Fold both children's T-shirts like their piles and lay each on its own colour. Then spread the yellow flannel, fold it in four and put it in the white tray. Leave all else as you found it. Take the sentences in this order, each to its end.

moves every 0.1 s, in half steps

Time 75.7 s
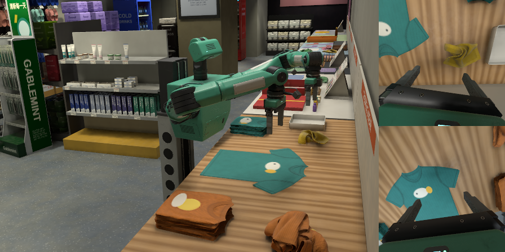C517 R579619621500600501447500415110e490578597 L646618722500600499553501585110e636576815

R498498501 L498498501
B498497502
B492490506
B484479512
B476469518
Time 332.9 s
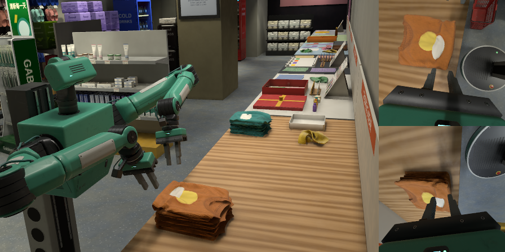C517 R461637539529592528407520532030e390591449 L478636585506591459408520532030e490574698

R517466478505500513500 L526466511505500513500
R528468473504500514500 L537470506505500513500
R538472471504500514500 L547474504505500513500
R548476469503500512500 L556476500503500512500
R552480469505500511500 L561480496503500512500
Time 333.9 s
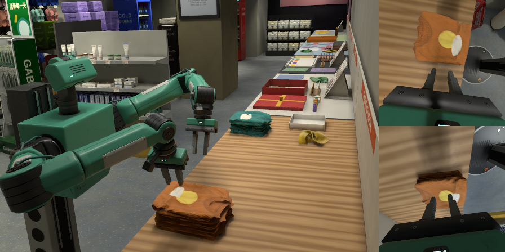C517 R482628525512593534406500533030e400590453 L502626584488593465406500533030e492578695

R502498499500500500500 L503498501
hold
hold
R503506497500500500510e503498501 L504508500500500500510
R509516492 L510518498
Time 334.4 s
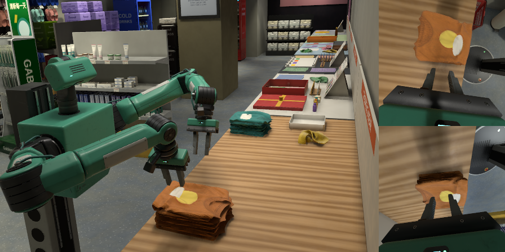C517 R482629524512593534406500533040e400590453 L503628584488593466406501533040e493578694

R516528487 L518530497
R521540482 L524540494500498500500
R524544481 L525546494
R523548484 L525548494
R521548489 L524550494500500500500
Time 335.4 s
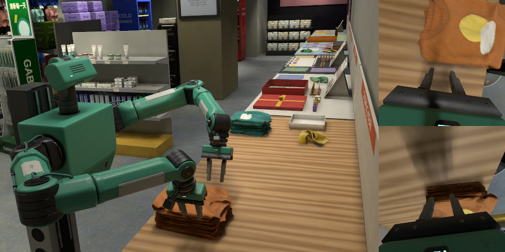C517 R494654518512593534406500533040e406600453 L516654580488593466405499533040e498591688

R513536499 L510536493e508518483
R507524501 L505524496
R502510504 L501512497
R501502506 L498502496
R501498508 L495498493
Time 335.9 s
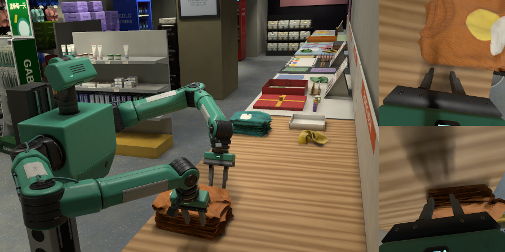C517 R496659518512593534406500533040e408603454 L517659578488593466405500533040e500593686

R502498510 L493496490
R503498512 L493498488
R502498514 L495498487
R503498516 L494498485
R503498516 L492498486
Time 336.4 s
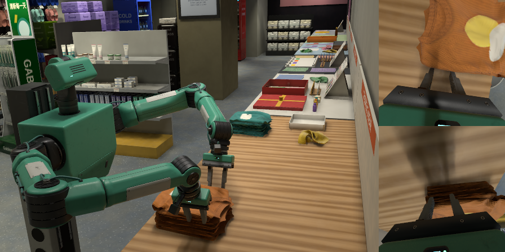C517 R497659521512593534406500533040e410603455 L516659575488593466406500533040e500593683

R504498516 L492498486
R504498516 L494498485
R504498514 L494498485
R502498514 L495498487
R503498516 L495498487
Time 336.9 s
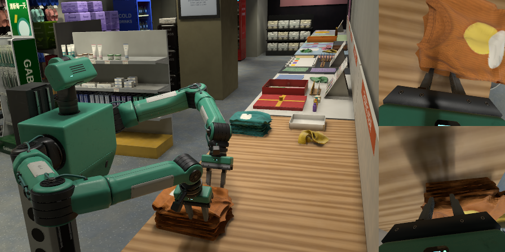C517 R499659525512593534406500533040e413602457 L514659571488593466405500533040e501593679

R503498516 L492498486
R504498514 L492498486
R503498512 L495498489
R501498508 L497498493
R501498506 L496500495
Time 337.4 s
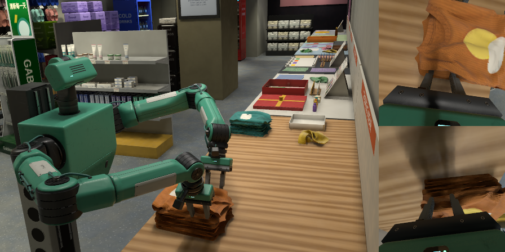C517 R500659528512593534406500533040e415602458 L513659567488593466405500533040e501593676

hold
L497498499
hold
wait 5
R495498493 L499498509
R491498484 L503498518
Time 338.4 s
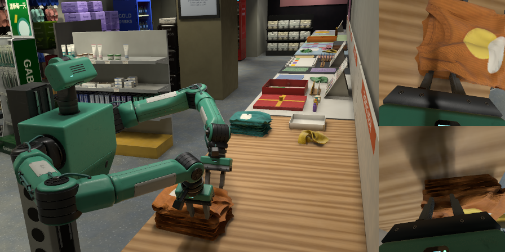C517 R499659527512593534406500533040e415602458 L513659568488593466406500533040e501593676

R487496475 L508496529
R487494469 L511496537
R485492465 L511492541
R484488468e477494488 L512488543e492496532
R482476473 L506478541
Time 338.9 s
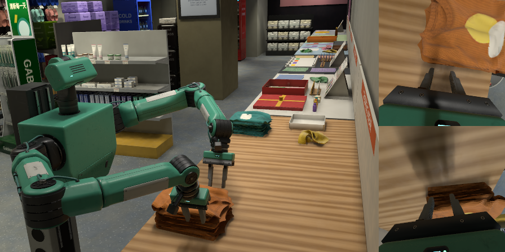C517 R496657519512593534406500533040e408602455 L517657578488593466405500533040e500593685

R481462480 L502468536
R479452487 L495458530
R480448493 L491452525
R480450500 L488450518
R484450504 L485452511
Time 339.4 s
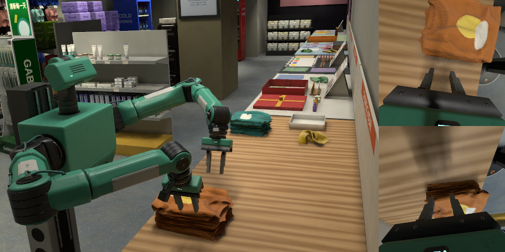C517 R491645516512593534406500533040e403598452 L515645585488593466405500533040e497589693

R483452507 L484452504
R484452509 L482452503
R483452511e496478502 L479450502e492474501
R484452513e497476503 L479450502
R484458513 L480456500
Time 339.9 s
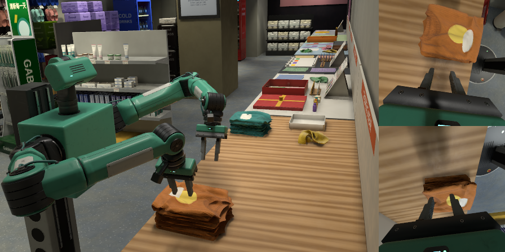C517 R487632519512593534406500533040e401592453 L510632585488593466405500533040e494582694

R488464512 L483464496
R491474510 L485470495
R493482509 L488480498
R494490507 L494490501
hold
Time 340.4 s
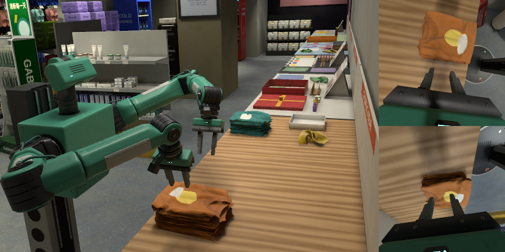C517 R485627521512593534406500533040e401590453 L508627584488593466405500533040e493580694

hold
hold
B500501500
L498498501 B501505500
B502510500
B504516500
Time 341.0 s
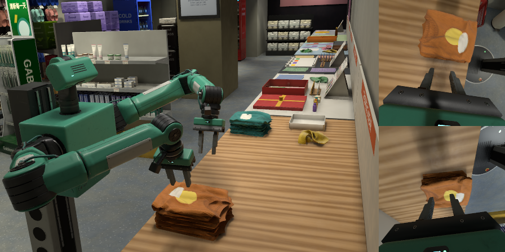C517 R487627523512593534406500533040e402590455 L509627586488593466406500533040e494580695

B505521500
B506526501
B506531501
B507536500
B509541500
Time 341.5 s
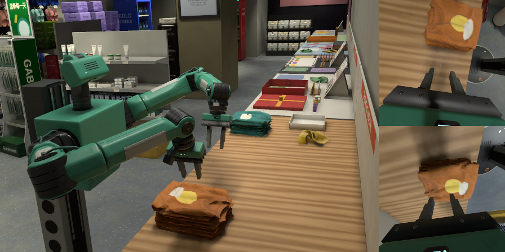C517 R494627535512593534406500533040e410590468 L517627599488593466405500533040e502580709

B510546501
R502498504 B511550501
B511553501
B512557501
B513560501
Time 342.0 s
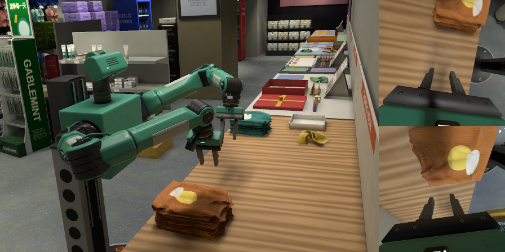C517 R511627563512593534405500532040e426590492 L533627626488593466405500532040e517580733

B514563501
B514565501
B514568501
B515569501
B515570501
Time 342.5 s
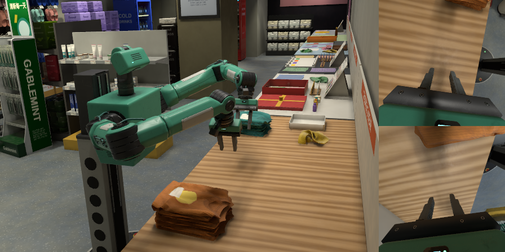C517 R531627595512593534405500532040e445590523 L553627659488593466405500532040e536580765

B515572501
B515573501
B516573501
B516573501
B515572501
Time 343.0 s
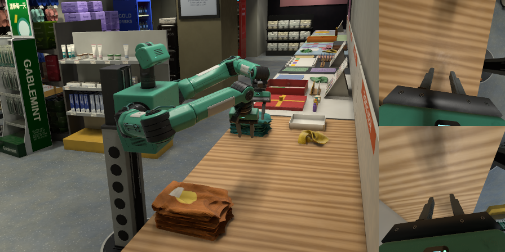C517 R551627627511593534405500532040e467590558 L572627691488593466405500532040e556580800

B515570501
B515570501
B514567501
B514566501
B514563501
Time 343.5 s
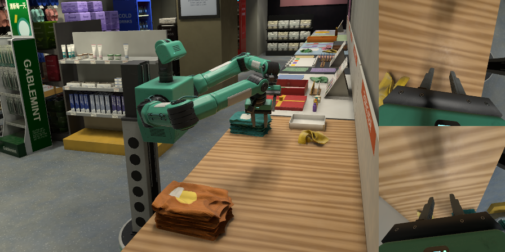C517 R572627663511593534405500531040e487590591 L594627727488593466405500531040e576580833

B513560501
B512557501
B511553501
B511550501
B510545501
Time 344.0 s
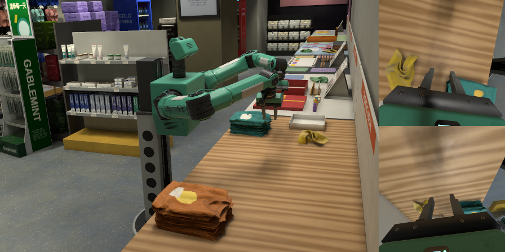C517 R588627690511593534405500531040e504590618 L609627754489593465405500531040e591580860

B509540500
B507535500
B506532500
B506527501
B505521501
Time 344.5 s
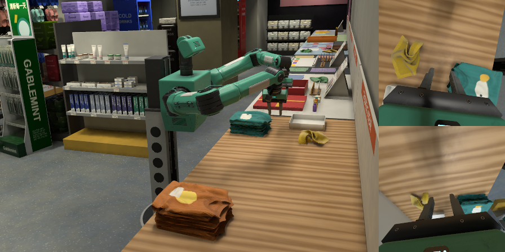C517 R597627705511593534405500531040e513590634 L618627769489593465405500531040e601580877

B503515500
B502510500
B501505500
hold
hold
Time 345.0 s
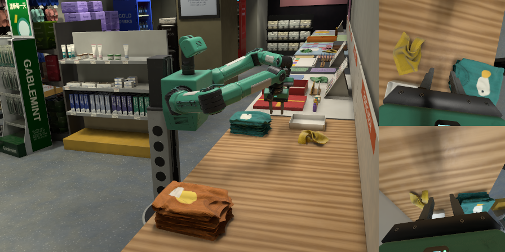C517 R599627708511593534405500531040e516590639 L620627772489593466405500531040e603580881

R510504502 L507504501
R524510505 L522510506
R543518510 L541518509
R557522511 L552524510
R566528513 L559528512
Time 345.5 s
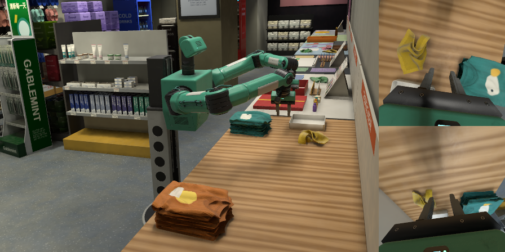C517 R610632710511593534405500531040e523591642 L630632774488593466405500531040e605583880

R571530513 L564530512
R572530515 L565530514499502498500
R572528515 L565530514e512520482
R572528515499502498500e558510545 L566530513e513520479
R573530513e557510547 L566530511e515522474
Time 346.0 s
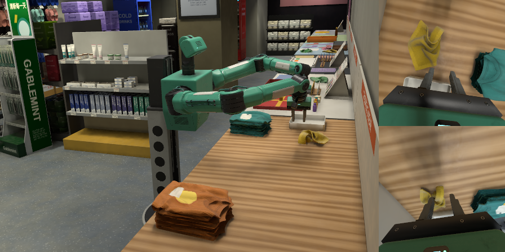C517 R630640713511593534405500531040e539594652 L648641777488593465405500532040e608589877

R573528513 L564530512e514522472
R571530513 L564530512
R568528512 L561528511
R561524511500502500500 L555524511500502500500
R545518509 L540516507
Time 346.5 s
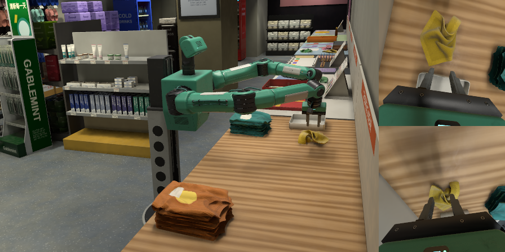C517 R649648717511593534405499532040e553599666 L665649780488593466405499533040e611595870

R531510506 L527512506
R512504503 L512504502
hold
R497498499
hold
